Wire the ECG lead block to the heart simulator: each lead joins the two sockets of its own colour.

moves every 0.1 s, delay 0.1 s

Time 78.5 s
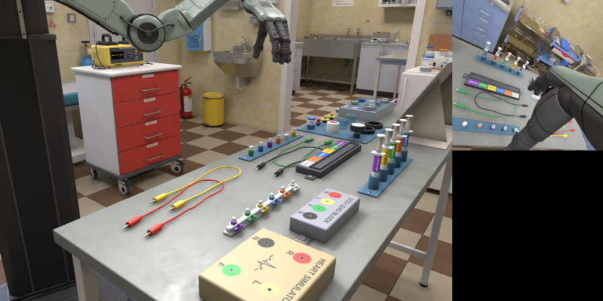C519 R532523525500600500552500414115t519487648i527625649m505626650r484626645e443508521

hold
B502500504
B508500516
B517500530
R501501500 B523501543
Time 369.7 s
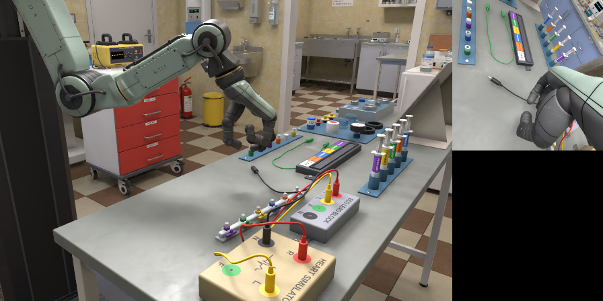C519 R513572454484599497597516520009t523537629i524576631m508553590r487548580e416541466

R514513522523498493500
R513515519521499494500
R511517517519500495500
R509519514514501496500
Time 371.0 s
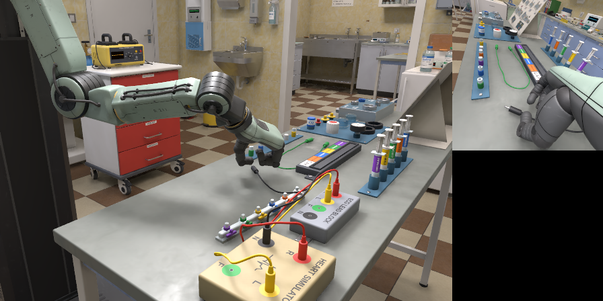C519 R520586469494593535597497524009t523537629i524576631m508553590r487548580e414542465

R499513508
R499513509500501500500
R499513508
R499511506
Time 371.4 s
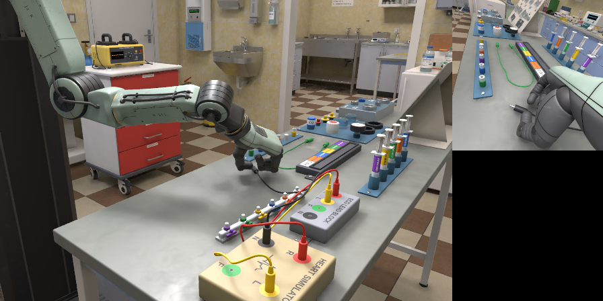C519 R520592473494593536597498523009t523537629i524576631m508553590r487548580e413543466

R499507505
R500504503
hold
hold
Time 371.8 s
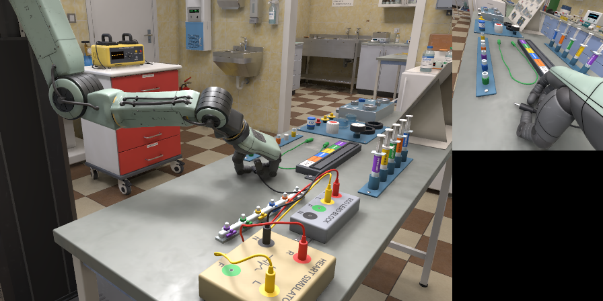C519 R520595474494593536597497522008t523537628i524576631m508553590r487548580e412543467

Rt499502501i500496500
Rt500504501i501495500
Ri501495500
Ri501495500
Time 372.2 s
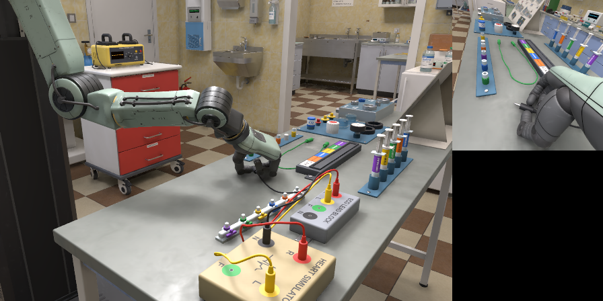C519 R520595474494593536597497522003t523540629i524571631m508553590r487548580e412543467

Ri500495500
Rt499503500i500495500
Rt499501499i500498498
Rt500505497i501494496m500500497r500500497
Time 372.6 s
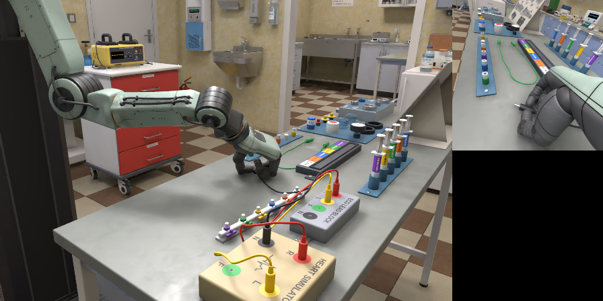C519 R520595474494593536597497522001t523540629i524568631m508553589r487548580e412543467

Rt501510495i502490494m500499496r500500496
Rt501511495i502490494m500500496
Rt501512495i502489494m500500496r500500496
Ri502489495m500500496
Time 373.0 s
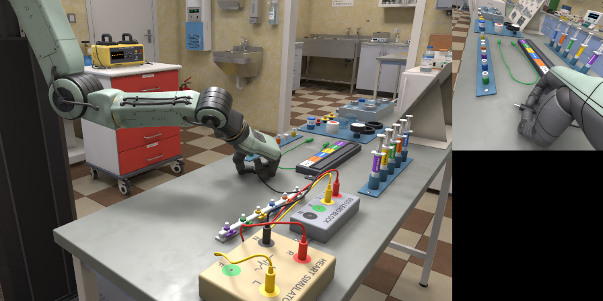C519 R520595474494593536597497522000t523541628i525566630m508553584r487548575e412543467

Rm500500496r500500497
Rm500500496r500501497
hold
R499498500500500499500m500500497r500501497
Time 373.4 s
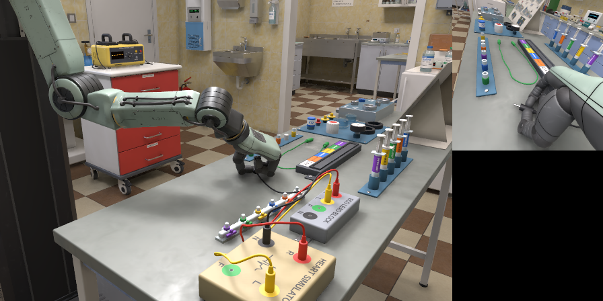C519 R520595474494593536597497522000t523541628i525566630m508553579r487549571e412543467

R499492499499499498500
R498482496498498497500t501510495i502492495m500501497r500501497
R496475492497497495500t500506497i501495497
R494470486495495491500t500505498i501496498m500501498r500502498
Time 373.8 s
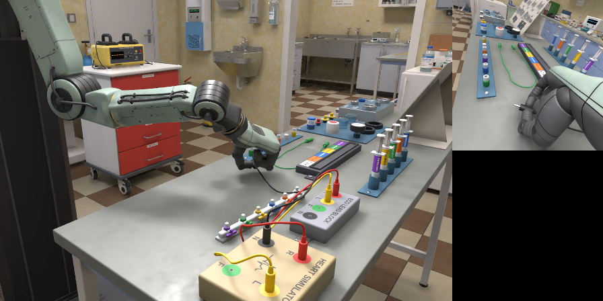C519 R519588472498594533597493525000t523541628i525566630m508553576r487550568e410543467

R492469480493493489500t501506497i501495497
R492471475491492487500t501507497i501493497
R492475473490492486500t501509496i501492496
R492478471489493486500t501510496i502491495
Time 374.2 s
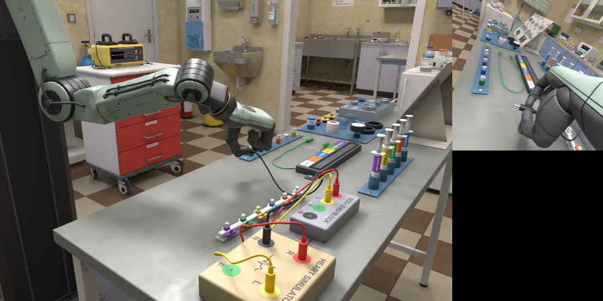C519 R516575462515597521590478538000t523541628i525566631m508554575r487552567e405545466

R493481470488493486500t501511495i502490494
R495483470487494486500t501511495
R498484470486495486500t501512494i501489494
R500487471485495487500i502489494
